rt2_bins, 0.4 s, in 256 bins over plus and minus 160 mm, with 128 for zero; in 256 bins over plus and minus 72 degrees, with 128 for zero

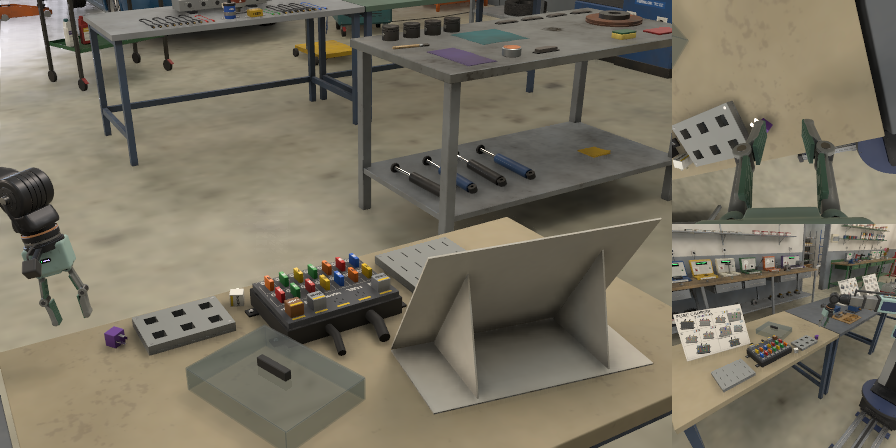R 390 -549 96, 13 -22 -97, -92 34 -20, 43. Base. Camera 234 -1824 812, 44 80 -42, 87 -49 -2

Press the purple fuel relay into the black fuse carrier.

0 158 136 119 112 142 178 141 128 128 128
